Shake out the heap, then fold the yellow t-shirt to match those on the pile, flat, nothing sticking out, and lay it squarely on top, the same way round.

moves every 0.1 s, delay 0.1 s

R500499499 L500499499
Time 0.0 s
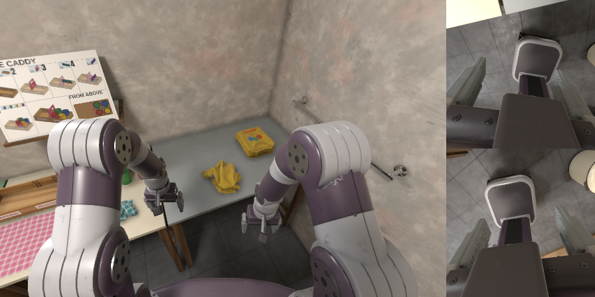C544 R528676325500600500600500500094e535555299 L447671341500600499600500500094e448555303

B502498502
B509494507
B519489514
B528483521
B537478527
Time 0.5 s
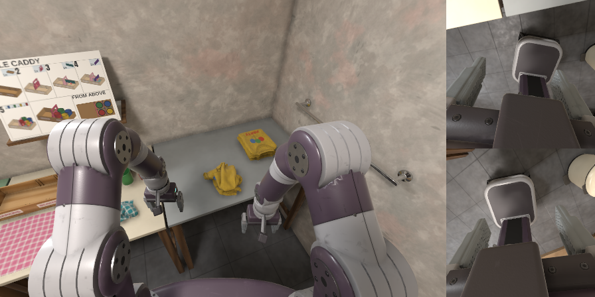C544 R529676326500600501600500500094e536555301 L447670342501600499600499500094e449555305

B544474532
B550471537
B554468541
B558467543
B559466544
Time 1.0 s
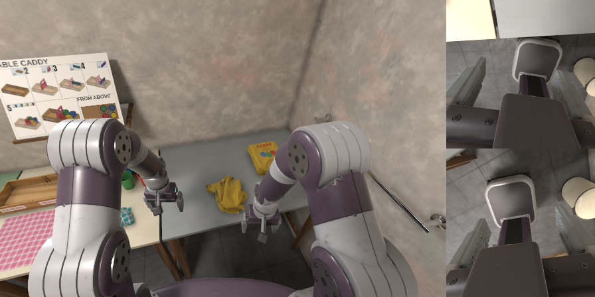C544 R528676325500600500600500500094e535555299 L447671341500600499600500500094e448555303

B560466545
B558467543
B555468540
R499499498 B550470537
B544474533
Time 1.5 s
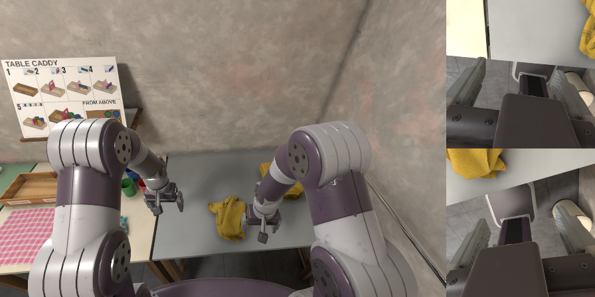C544 R528676324500600500600500500094e534554295 L447671341500600499600500500094e447555300

B536479527
B527484521
B518489514
B509494507
hold
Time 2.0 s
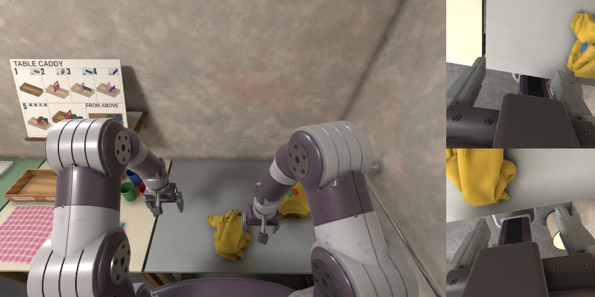C544 R528676324500600500600500500094e535554297 L446671340500600499600500500094e448555301

hold
hold
hold
hold
hold
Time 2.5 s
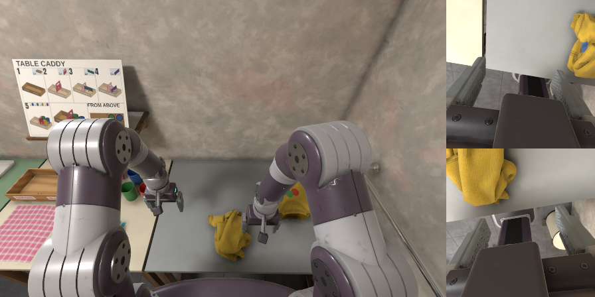C544 R528676325500600500600500500094e535555299 L447671341500600499600500500094e448555303

hold
hold
L503500501500503500500
L507501504500507500500
L511502507500512500500
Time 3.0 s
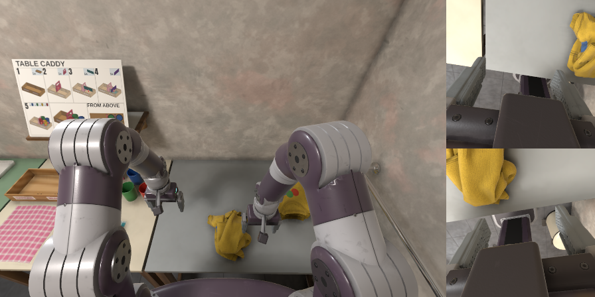C544 R528676325500600500600500500094e535555299 L448671342500600499600500495094e449556304

L514503509500515500497
L515504509501516500500
L515505509501517500500
L515507508500517500500
L515508508500516500497
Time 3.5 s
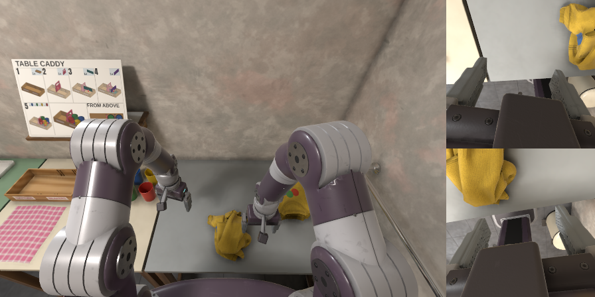C544 R528676325500600500600500500094e535554299 L455674347500600499594500466091e453559308

L514509507501516500500
L514509507501516500500
L513510506500517500500
L513510506500517499497
L513511506501516499500
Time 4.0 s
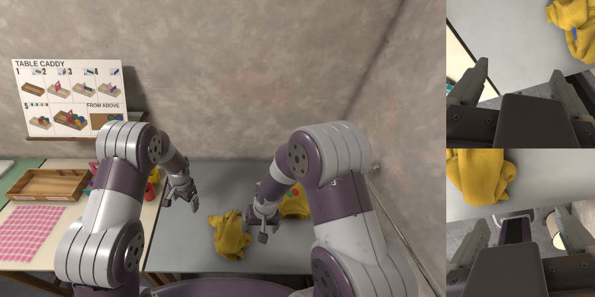C544 R528676325500600500600500500094e535554299 L463679351500600499580500439085e458564313

L513512505501516500500
L513513504501516500500
L513513503500516500497
L512513503500516500500
L512513503501516500500
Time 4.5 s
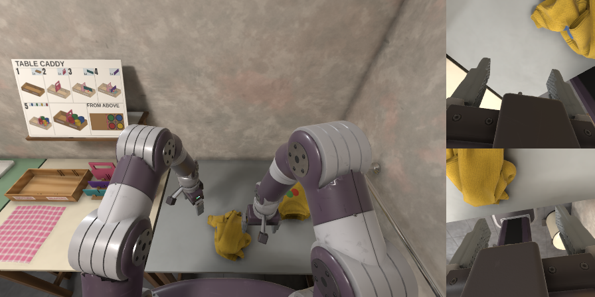C544 R528676325500600500600500500094e535554299 L469687353499600499558500419082e462570317

L512514502501517500500
L511515500501517500497
L511515500501516499500
L511516499500516499500
L511517499500516500500
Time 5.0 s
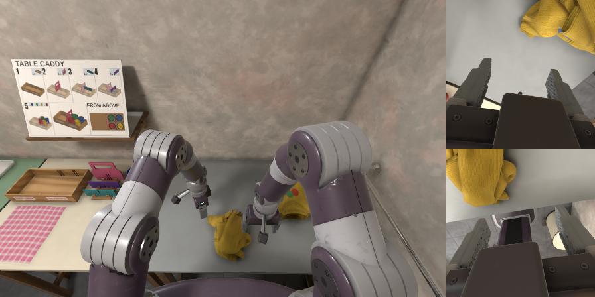C544 R528676325500600500600500500094e535554299 L475695354500600500531500405079e467577321

L511519499500516500497
L510521499500516500500
L510522499501516500500
L508519499501513500500
L505513499501509500500
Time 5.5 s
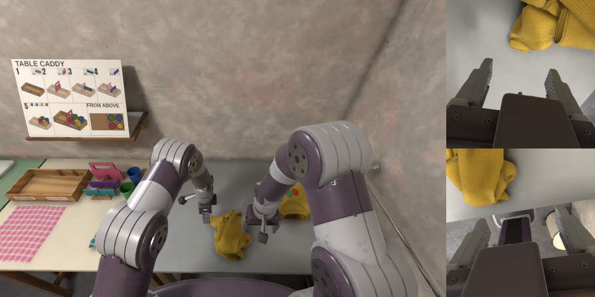C544 R528676325500600500600500500094e535554299 L480706354500600500503500400076e471586324

L503506499500505500500
L501501499
hold
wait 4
L499498498
hold
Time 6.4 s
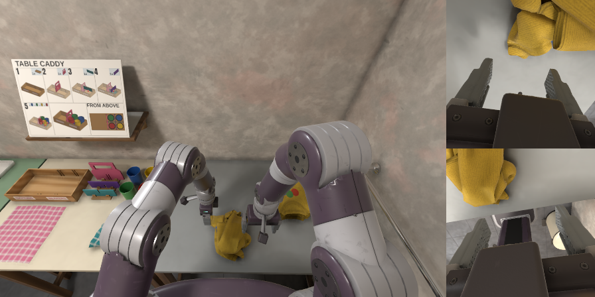C544 R528676325500600500600500500094e535554299 L481708354500600500499500400076e472588325

L500499499
hold
L500501500500500500489
L501510502
L503520505501500499487
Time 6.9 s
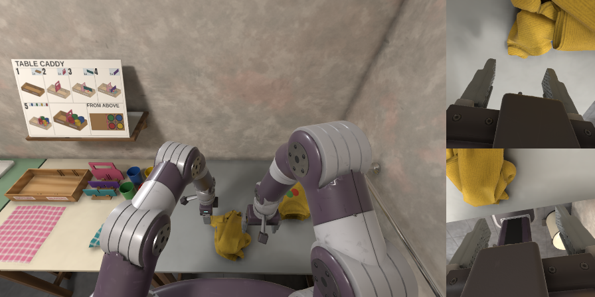C544 R528676325500600500600500500094e535554299 L481710354500600500499500400065e472589326

L504525506
L503524506
L502515503
hold
hold
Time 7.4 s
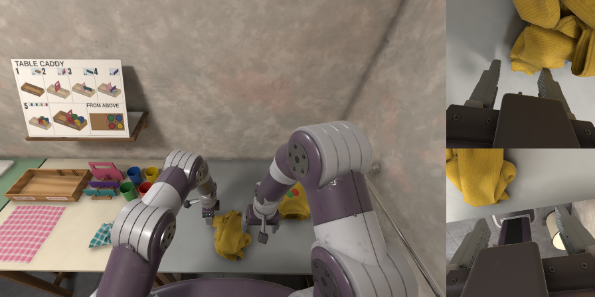C544 R528676325500600500600500500094e535554299 L483719357500600500499500400055e473599328

hold
hold
L500500500
L500502500
L500504499
L500504499
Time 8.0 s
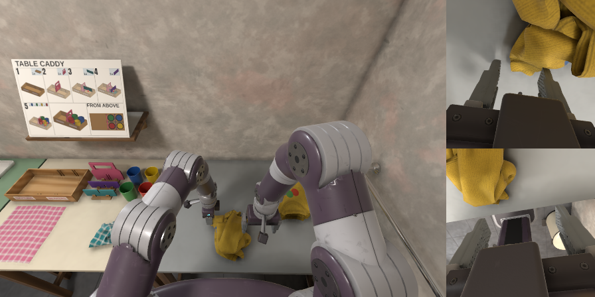C544 R528676325500600500600500500094e535554299 L483720357500600500499500400055e473599328

L500504499
L500505499
L500506499
L500505499
L500505499
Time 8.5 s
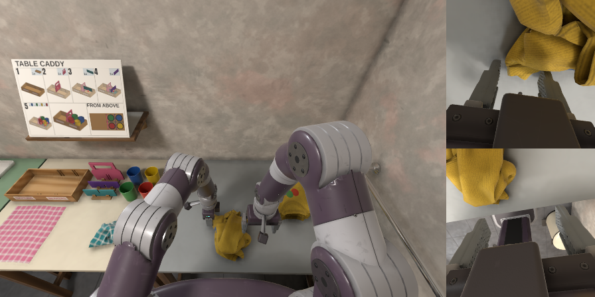C544 R528676325500600500600500500094e535554299 L483723357500600500499500400055e473602329

L499505499
L500499499
hold
hold
L499500500
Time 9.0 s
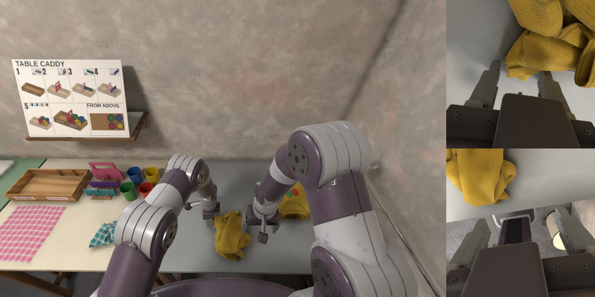C544 R528676325500600500600500500094e535555299 L483723357501600500499500400055e474602329

hold
hold
hold
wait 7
L499501499500500501500
hold
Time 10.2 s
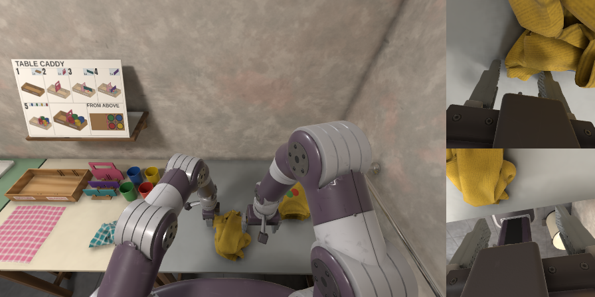C544 R528676325500600500600500500094e535554299 L483723357501600500499500400055e473602329

hold
L499501499500500500491
hold
hold
hold
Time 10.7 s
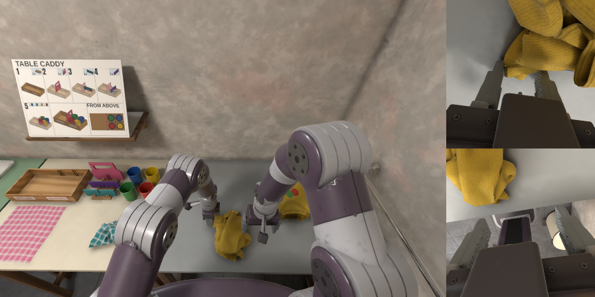C544 R528676325500600500600500500094e535554299 L483723357500600500499500400046e473603329

L500502500501500500497
L500502500501500500509
hold
hold
L499501499500500500490
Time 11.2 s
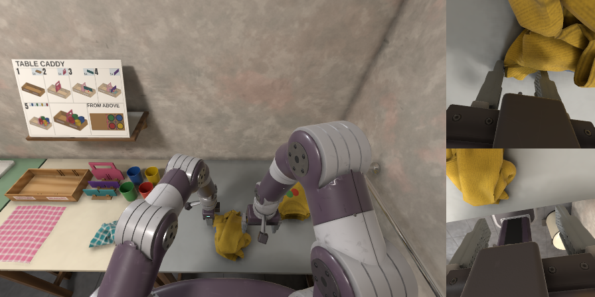C544 R528676325500600500600500500094e535555299 L483723357500600500499500400045e473603330

hold
hold
hold
L499502499
hold
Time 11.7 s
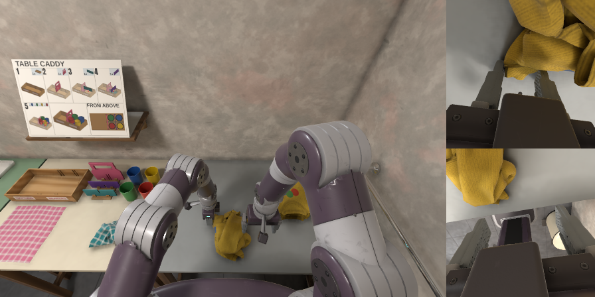C544 R528676325500600500600500500094e535554299 L483723357501600500499500400044e473603330

hold
hold
L500501499501500501490
L500502499501500501490
hold
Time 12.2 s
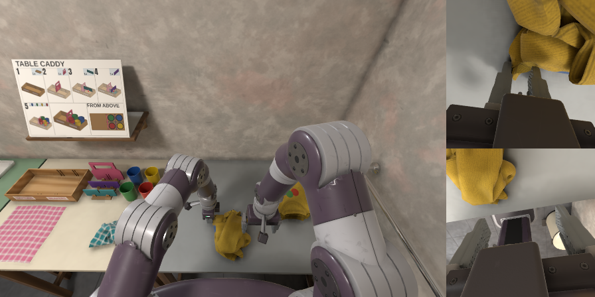C544 R528676325500600500600500500094e535555299 L483723357500600500498500400026e474603329

hold
L499501499500500500492
hold
L500502500
hold
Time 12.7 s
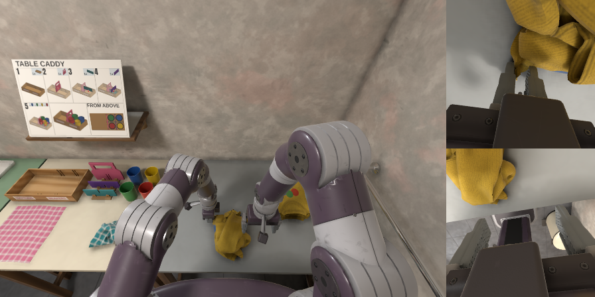C544 R528676325500600500600500500094e535554299 L483723357500600500498500400019e473603329

L499502499501499500491
L499501499
hold
L500502499
L500502499500500501495
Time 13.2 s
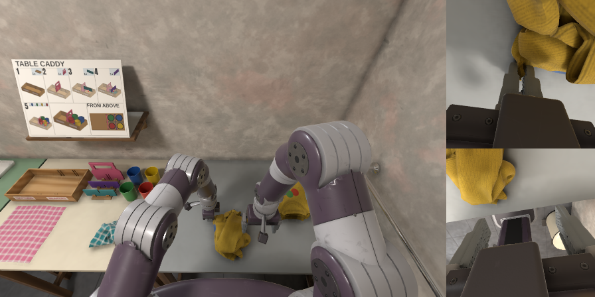C544 R528676325500600500600500500094e535555299 L483723357501600500499500400010e473603329

L499502499500500501495
L499502499
L499502499500500500500
hold
L499501499500500500490
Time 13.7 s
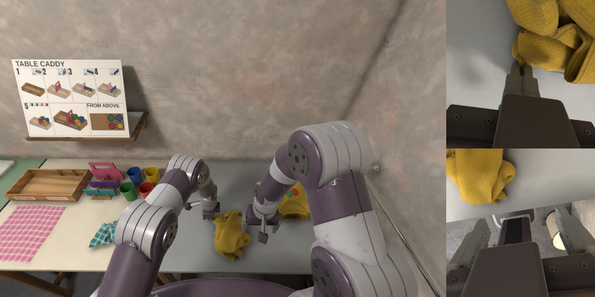C544 R528676325500600500600500500094e535555299 L483723357500600500499500400005e473603329

hold
L499502499
hold
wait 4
L500491499
L501480499500498501500
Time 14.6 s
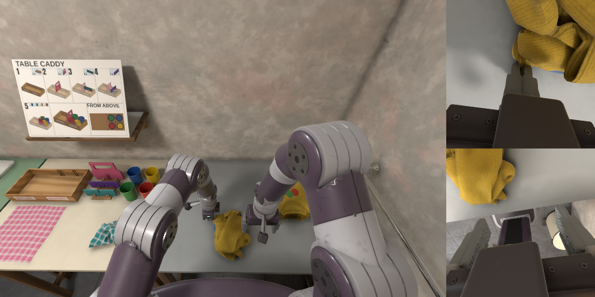C544 R528676325500600500600500500094e535555299 L483723357500600500499500400004e473601329

L502467500500497501500
L503457500500496500500
L503453501500496500500
L503452501500496500500
L503453502501494499500
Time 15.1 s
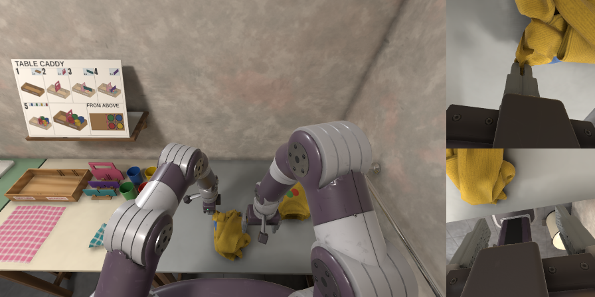C544 R528676325500600500600500500094e535554299 L484704358500600501505501400004e473584323

L503454503503491498500
L504455504505488496500
L504455505507486495500
L503455506507485495500
L503455507507485495500
